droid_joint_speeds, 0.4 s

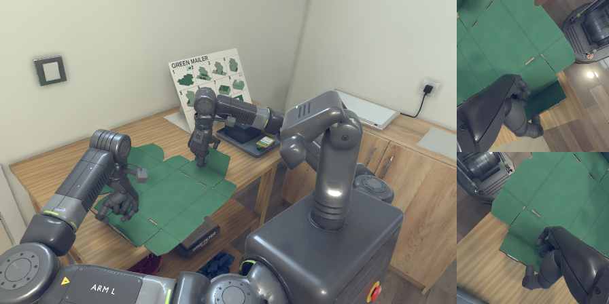R joints 100 23 -76 73 85 -104 -53, 564 -158 912, 14 -60 -79, -18 77 -62, 28, tips 16 18 106, 16 78 107, 6 44 74, -10 40 67, -21 39 59. L joints 98 45 -75 99 91 -105 -23, 470 246 910, -13 59 -79, -19 77 61, 29, tips 16 -17 106, 16 -78 108, 6 -44 74, -10 -40 66, -21 -39 60. Torso joints 182. Base. Camera -95 422 1531, 58 -59 -56, -66 -75 9

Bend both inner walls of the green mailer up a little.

[0.04, 0.03, 0.12, -0.19, 0.10, 0.00, -0.07, 0.74, -0.001, -0.002, 0.001, 0.000, 0.000, 0.000, 0.000, 0.000, 0.000, 0.000, 0.000, 0.000, 0.000, 0.000, 0.000, 0.03, 0.12, 0.13, -0.05, 0.09, 0.05, -0.04, 0.74, 0.000, 0.000, 0.000, 0.000, 0.000, 0.000, 0.000, 0.000, 0.000, 0.000, 0.000, 0.000, 0.000, 0.000, 0.000, 0.001, 0.000, 0.000, 0.000]
